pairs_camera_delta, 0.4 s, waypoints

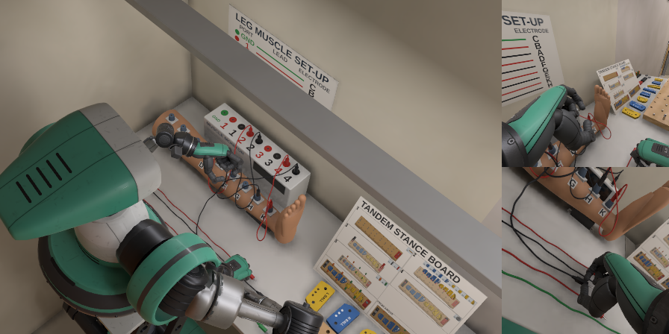R -58 333 1711, -7 57 82, 69 -57 45, 1, tips 18 34 106, 19 56 108, 6 44 68, -10 40 60, -21 40 55. L -59 34 1595, 41 83 39, -90 43 3, 12, tips 18 -28 106, 18 -66 108, 6 -44 74, -10 -40 66, -21 -39 60. Base. Camera 2420, 6 -58 -81

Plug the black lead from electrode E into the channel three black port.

R: position x=+2 y=-19 z=-13 rotation rx=+2.2 ry=-2.0 rz=+1.5 grip=-1 thumb thumb_x=+0 thumb_y=+6 thumb_z=-3 index index_x=+1 index_y=-6 index_z=-4 middle middle_x=+0 middle_y=+0 middle_z=-4 ring ring_x=+0 ring_y=+1 ring_z=-3 little little_x=+0 little_y=+0 little_z=-2 | L: position x=+0 y=+0 z=+0 grip=+1 thumb thumb_x=+0 thumb_y=+0 thumb_z=+0 index index_x=+0 index_y=+0 index_z=+0 middle middle_x=+0 middle_y=+0 middle_z=+0 ring ring_x=+0 ring_y=+0 ring_z=+0 little little_x=+0 little_y=-1 little_z=-1 | base forward=+0 left=-1 turn_left=+0.0
